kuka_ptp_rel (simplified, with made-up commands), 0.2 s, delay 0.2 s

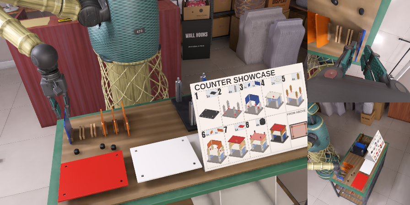R joints 160 63 4 122 -76 -62 44, 557 -469 921, 0 0 -100, -17 -99 0, 24. Torso joints 612. Camera 1474 -425 1491, -78 29 -56, 39 92 -8

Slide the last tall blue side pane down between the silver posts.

PTP_REL {A1 -2.50, A2 0.30, A3 0.43, A4 -0.22, A5 -1.64, A6 1.53, A7 0.69}
